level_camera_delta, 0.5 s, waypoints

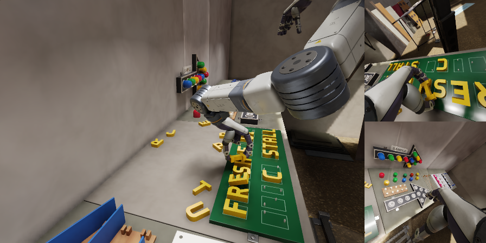R 488 -48 1015, 0 100 0, -25 0 97, 96, tips 15 -12 123, 21 106 124, 4 106 125, -13 107 122, -28 104 102. L 174 349 609, 2 99 -13, -97 -1 -26, 50, tips 15 -14 124, 24 -79 125, 7 -79 125, -10 -43 56, -22 -42 51. Base. Camera 413, -1 34 94, 100 3 0

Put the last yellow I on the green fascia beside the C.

R499500500 L566506399499561499485t501484498i499508499m499508498r500500500l500500500 B500500500
